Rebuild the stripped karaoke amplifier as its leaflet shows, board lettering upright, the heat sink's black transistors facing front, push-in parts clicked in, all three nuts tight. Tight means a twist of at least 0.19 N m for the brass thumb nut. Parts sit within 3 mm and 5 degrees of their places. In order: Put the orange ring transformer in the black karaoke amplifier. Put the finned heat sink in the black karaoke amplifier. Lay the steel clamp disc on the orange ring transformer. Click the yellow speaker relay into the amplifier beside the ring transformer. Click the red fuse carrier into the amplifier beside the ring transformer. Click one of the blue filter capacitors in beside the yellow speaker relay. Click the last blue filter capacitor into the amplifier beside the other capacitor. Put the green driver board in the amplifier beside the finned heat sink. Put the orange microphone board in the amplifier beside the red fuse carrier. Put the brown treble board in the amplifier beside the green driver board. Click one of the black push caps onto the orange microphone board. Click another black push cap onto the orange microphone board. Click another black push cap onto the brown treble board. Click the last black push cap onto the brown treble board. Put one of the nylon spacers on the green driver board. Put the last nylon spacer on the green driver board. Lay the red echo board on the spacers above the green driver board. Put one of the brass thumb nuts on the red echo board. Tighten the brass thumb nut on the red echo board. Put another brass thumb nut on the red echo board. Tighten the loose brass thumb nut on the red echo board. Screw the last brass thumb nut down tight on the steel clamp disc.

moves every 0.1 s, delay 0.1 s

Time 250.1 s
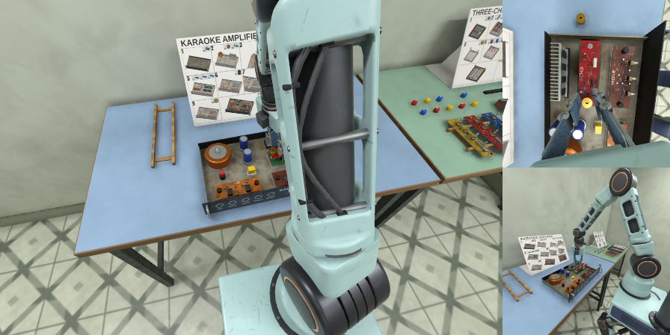C554 R517638374514599509551500414028e505508305

R475506487
R482504485
R497502490
R517498502
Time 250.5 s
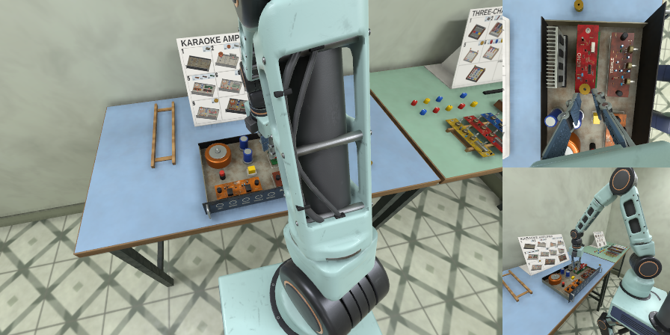C554 R511639370515598509551500414028e502508303

R526495513
R520496514
R504498510
R485502499
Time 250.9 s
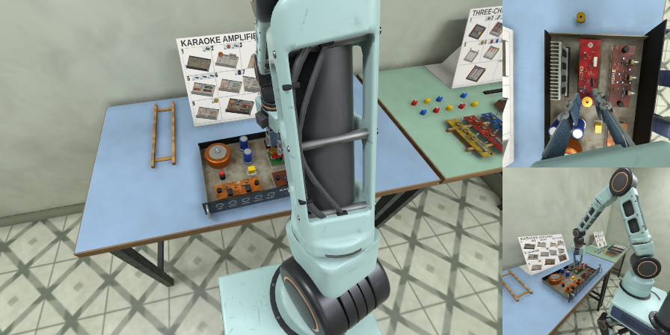C554 R517638374514599509551500414027e505508305

R475505487
R480504484
R496502489
R517498502
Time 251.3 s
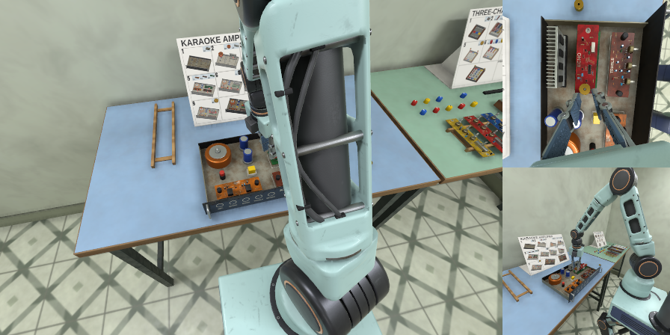C554 R511639370515598509551500414028e502508303

R526495513
R519497514
R504499510
R484503499
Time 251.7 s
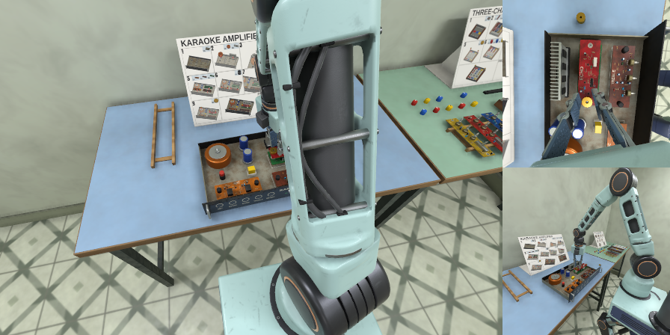C554 R517638374514599509551500414027e505508305

R475505487
R481504485
R496501489
R510498497
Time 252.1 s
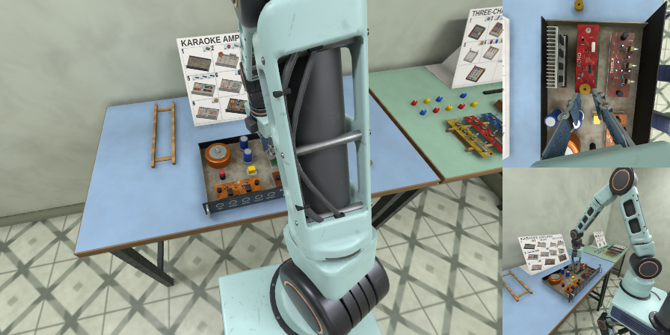C554 R511640370515598509551500414028e502508303

R514497505499499501503
R512498507497495504500
R507499506494490507500
R502500504493487509500
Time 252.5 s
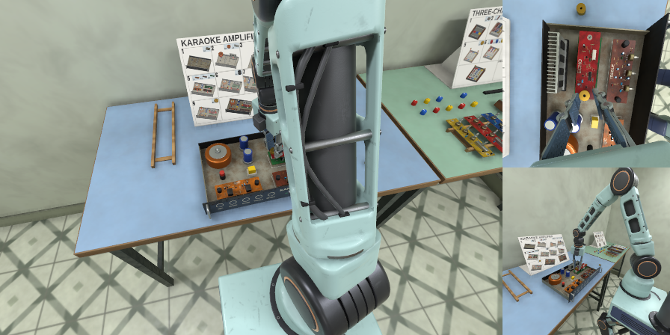C554 R515639371510599507556500417031e505507304

R500500503493484508500
R500500502496470505500
R500500500499456502500
R500500499500449501500
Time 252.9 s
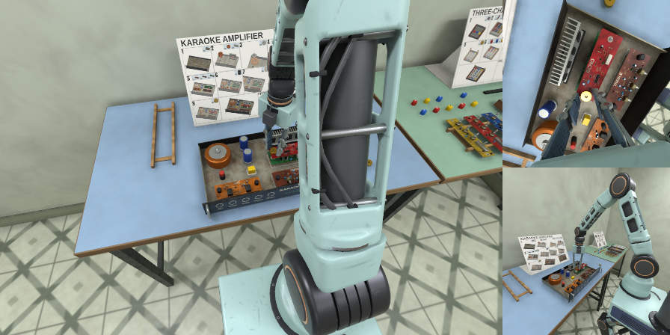C554 R515639372500600500583500444031e513508309

R500500500500452500500
R500500501500470500500
R500500501500490500486
R500500500500501500500
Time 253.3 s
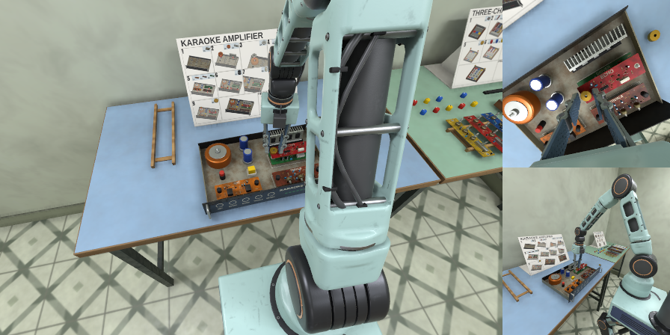C554 R515639372500600500600500496031e517508309

R500500500500505500500
R501500500500507500500
R500500500500509500500
R500500500500512500500
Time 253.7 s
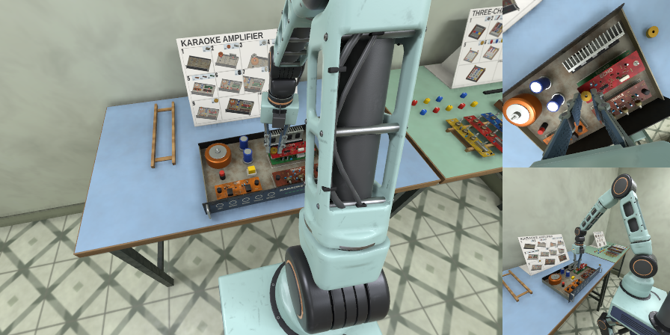C554 R515639372500600500599500488023e517508309

R501500500500514500490
R501500500500510500500
R501500500500505500500
hold
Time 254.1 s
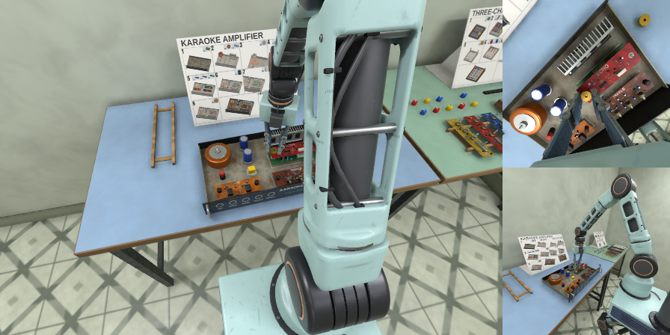C554 R515639372500600500596500473022e516508309

hold
R500500500500501500510
R500500500500501500507
R500500500
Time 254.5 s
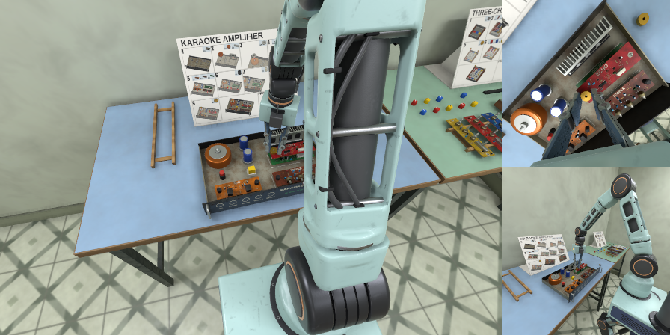C554 R515639372499600500596501472029e516508309

hold
R501499500
R509492500500501500500
R519485499500502500500
R534487499500504500500
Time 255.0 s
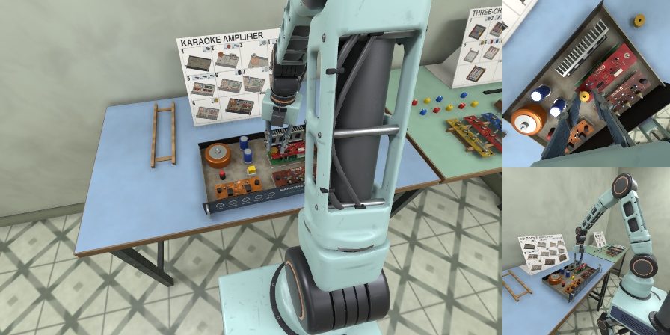C554 R518636372500600500596500471029e517508308

R544494499500505500511
R550498500500505500500
R550500499500505499500
R549502498500505499500
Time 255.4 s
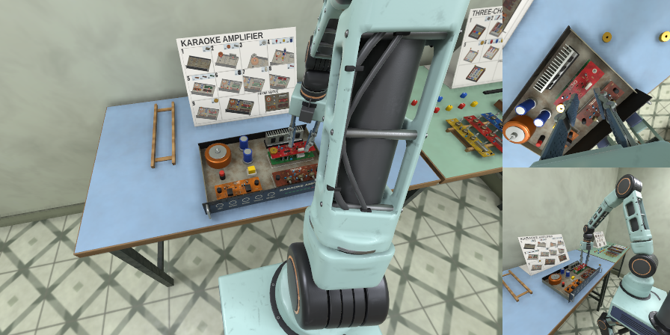C554 R537634372499600500593501464040e522507306

R550504499500506499500
R550506499500506500500
R549509499500505500500
R549512499500505499500
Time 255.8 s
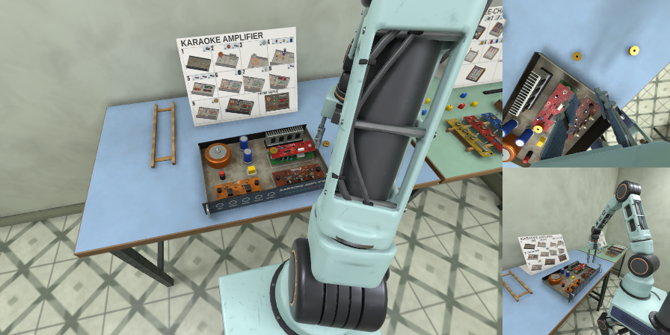C554 R559636371499600500590501456040e530509310

R548514499500506499500
R548515500500506499500
R548515499500505499500
R545514499501505500500
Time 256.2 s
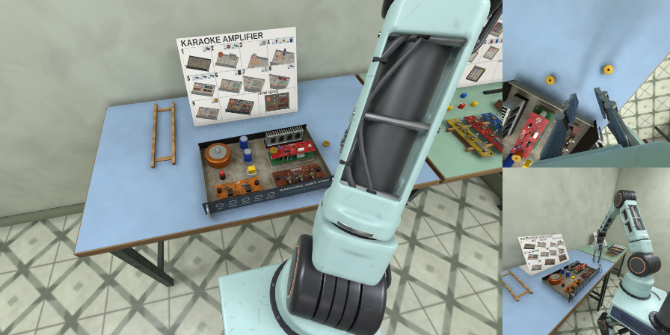C554 R580642370500600499586500449040e539514316

R540512499501504500500
R530509499500503499500
R519506500500502499500
R509503500
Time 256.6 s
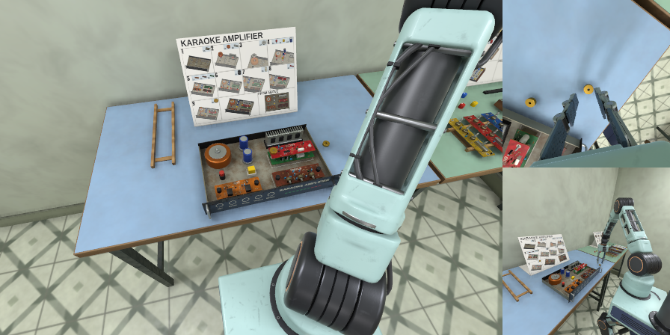C554 R595647370500600499583500444040e549520320

hold
R500500500
hold
R500501500
R500506500500501500500
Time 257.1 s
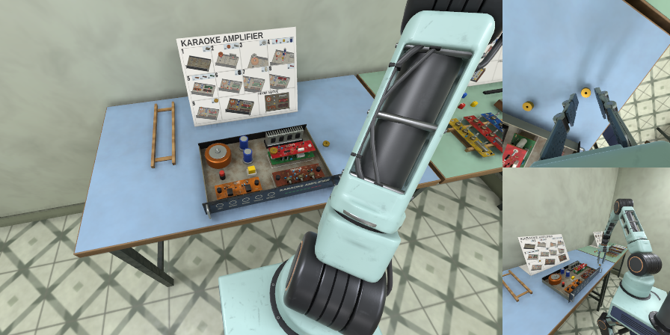C554 R597647370500600500583500444040e550521321

R500512500
R500512500
R500508500501500499500
R500505500
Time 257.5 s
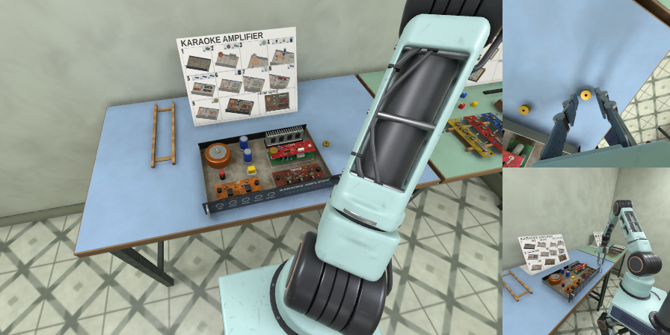C554 R597651370500600500582500443040e551523323

R499504500500500500500
hold
hold
R500500500500500500460
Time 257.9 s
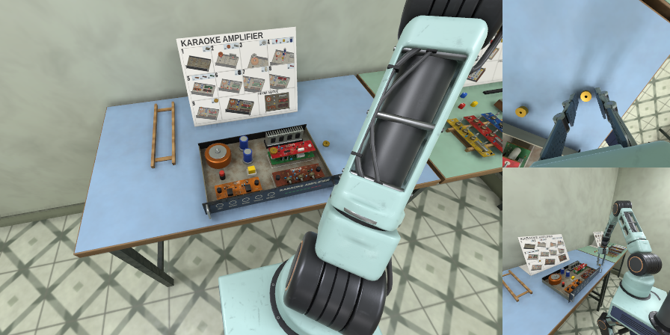C554 R597653369500600500582500443040e551524323

hold
hold
hold
hold
